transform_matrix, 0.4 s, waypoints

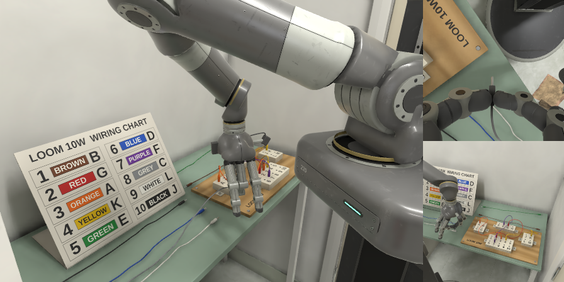R 185 -301 109, -4 8 -100, 6 100 8, 1, tips 0 -15 159, 30 95 177, 0 10 161, -30 95 176. Base. Camera 464 377 562, -27 -88 -38, -96 29 1
matrix: -0.997 0.059 -0.044 0.185 0.055 0.995 0.080 -0.301 0.049 0.077 -0.996 0.109; gripper: 0.001; thumb: 0.000 -0.015 0.159; index: 0.030 0.095 0.177; middle: 0.000 0.010 0.161; ring: -0.030 0.095 0.176
base: 0.000 0.000 0.000

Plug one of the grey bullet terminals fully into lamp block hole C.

matrix: -0.908 0.307 0.285 0.167 0.311 0.950 -0.033 -0.359 -0.280 0.058 -0.958 0.147; gripper: 0.000; thumb: 0.000 -0.009 0.155; middle: 0.000 0.001 0.156
